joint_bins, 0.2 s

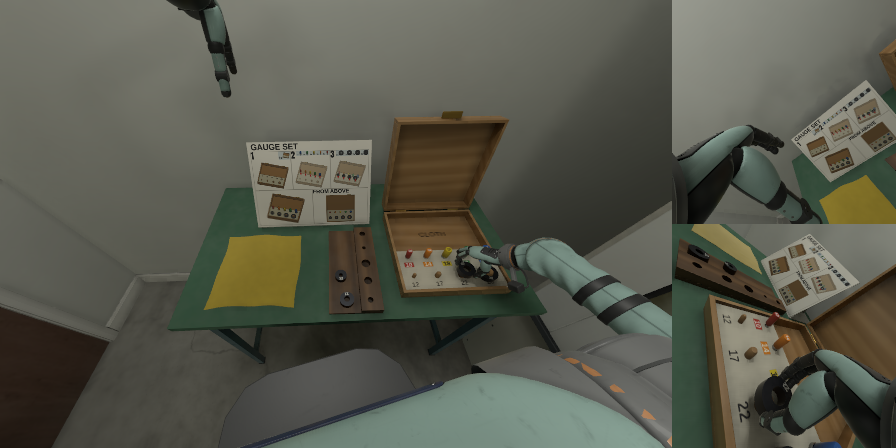R joints -27 61 9 105 93 -53 -17, 296 -477 71, 0 0 -100, 92 38 0, 41, tips 12 13 105, 18 67 106, 3 66 105. L joints 124 47 -82 87 124 -101 98, 486 41 544, 0 0 -100, -100 0 0, 81, tips 13 10 103, 18 -89 104, 3 -90 105. Torso joints 389. Base. Head -14 49. Camera 75 -22 657, 63 -16 -76, -25 -97 0

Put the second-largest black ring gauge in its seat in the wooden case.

129 126 126 126 127 129 125 81 128 128 128 128 128 128 128 128 128 128 128 128 128 128 128 128 255 128 128 128 128 128 128 128 128 128 128 128 128 128 128 128
